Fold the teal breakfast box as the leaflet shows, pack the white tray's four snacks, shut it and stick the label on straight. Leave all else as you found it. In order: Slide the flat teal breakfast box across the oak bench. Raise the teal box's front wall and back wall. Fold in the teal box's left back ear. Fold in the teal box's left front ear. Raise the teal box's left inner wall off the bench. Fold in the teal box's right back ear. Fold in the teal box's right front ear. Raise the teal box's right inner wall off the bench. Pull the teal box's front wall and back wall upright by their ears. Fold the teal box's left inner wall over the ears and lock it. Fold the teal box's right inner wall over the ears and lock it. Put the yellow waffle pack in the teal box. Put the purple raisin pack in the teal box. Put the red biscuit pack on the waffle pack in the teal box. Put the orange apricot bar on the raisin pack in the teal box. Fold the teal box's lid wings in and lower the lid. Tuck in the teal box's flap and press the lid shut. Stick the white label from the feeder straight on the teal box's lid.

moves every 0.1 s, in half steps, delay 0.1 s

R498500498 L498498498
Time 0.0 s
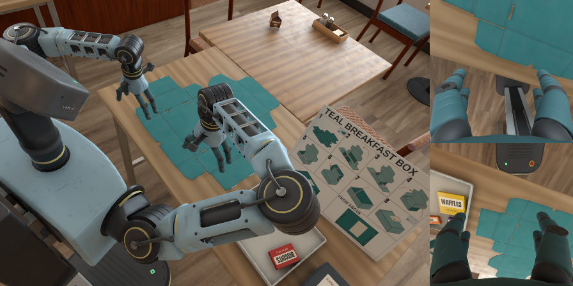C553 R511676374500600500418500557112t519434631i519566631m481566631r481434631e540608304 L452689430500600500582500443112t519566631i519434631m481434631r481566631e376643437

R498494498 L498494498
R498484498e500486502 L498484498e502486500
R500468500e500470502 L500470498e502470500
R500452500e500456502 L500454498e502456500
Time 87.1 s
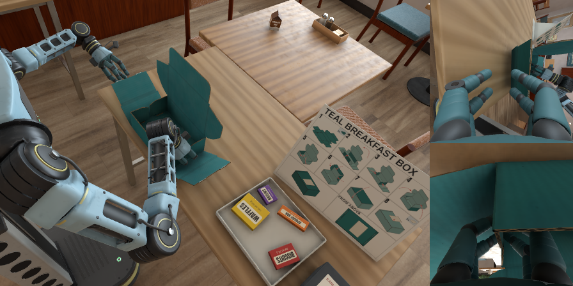C553 R497712396534590527439499580000t517493632i519508627m481509632r481494625e481660305 L428705479572551453533415458030t518523631i519477631m481477631r481523631e348670440

hold
L503508494t500506500i500494500m500494500r500507500
L508514487t500508500i500492500m500492500r500508500
L518516474498502500500
L527508463494504499500r500504500
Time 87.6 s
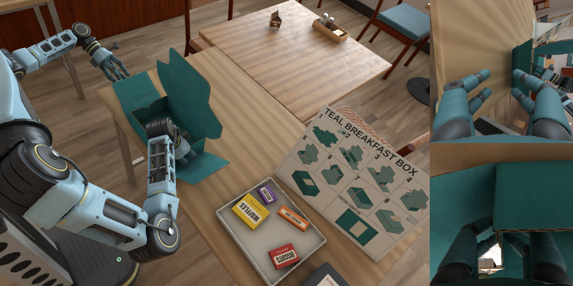C553 R497712396534590527439499580000t517493632i519508627m481509632r481494625e481660305 L429706478572551453533415458041t518529631i519472631m481472631r481528631e348670439

L534488454488508496500
L539466451485510494500
L542454447481512491500
L544454445479512491500
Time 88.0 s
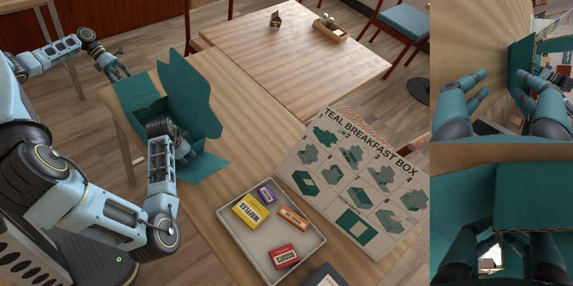C553 R497712396534590527439499580000t517493632i519508627m481509632r481494625e481660305 L434705472571547448530412462046t518531631i519469631m481469631r481530631e351671438

L549458440479512491500
L549464438485512494500
L551474434492510501500
L553482435501510506500
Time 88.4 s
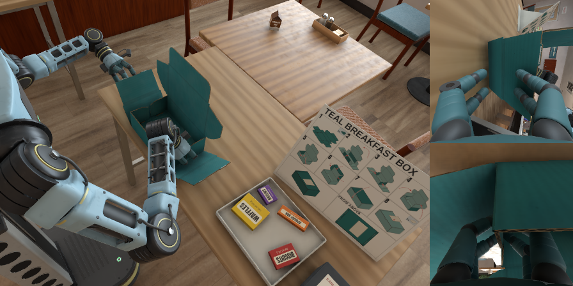C553 R497712396534590527439499580000t517493632i519508627m481509632r481494625e481660305 L443697461569537437523407471046t518531631i519469631m481469631r481530631e356673437

L554492431509508511500r500501500
L554500433513506512500
L549506434518504517500
L546512442524502519500
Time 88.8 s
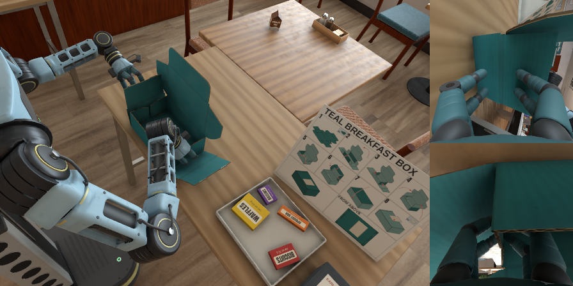C553 R497712396534590527439499580000t517493632i519508627m481509632r481494625e481660305 L452696449563544436527410466046t518531631i519469631m481469631r481531631e360674434

L537518451535502527500
L530526460542502534500
L520530470549500539500
L515532478551500541500
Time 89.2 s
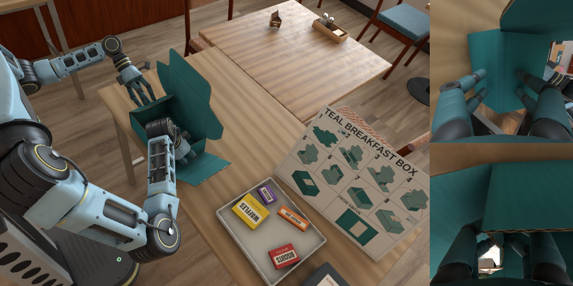C553 R497712396534590527439499580000t517493632i519508627m481509631r481493625e481660305 L458699442555562444538422451046t518531631i519469631m481469631r481532631e362674435

L510532483553500542500
L510534485553500542500
L510536487555500542500r500498501
L508536489555500542500
